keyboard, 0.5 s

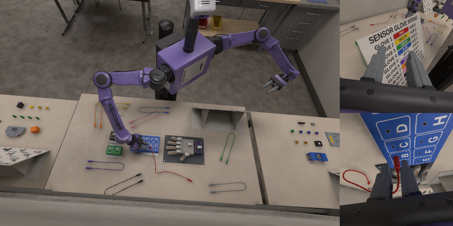R -99 1078 314, 61 79 -4, 6 0 100, 19. L 697 838 644, -84 24 -49, -51 0 86, 38. Base. Camera 1960, 5 88 47, 100 -6 0

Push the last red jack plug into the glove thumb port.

R> a6 r50 s35 i10 e14 l3 z3
